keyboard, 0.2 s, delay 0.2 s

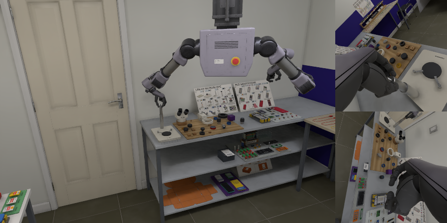R 778 427 1807, 32 91 27, -92 23 33, 4, tips 15 33 108, 22 60 109, 5 44 74, -11 40 66, -27 38 59. L -90 632 1968, 0 100 0, -99 0 10, 16, tips 15 -31 124, 22 -60 125, 5 -64 125, -12 -43 55, -28 -40 51. Base. Camera 1639, -2 33 94, 100 5 0

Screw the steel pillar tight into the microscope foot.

L> q1 x13 thumb 0 12 2 index 0 -5 0 middle 0 -8 2
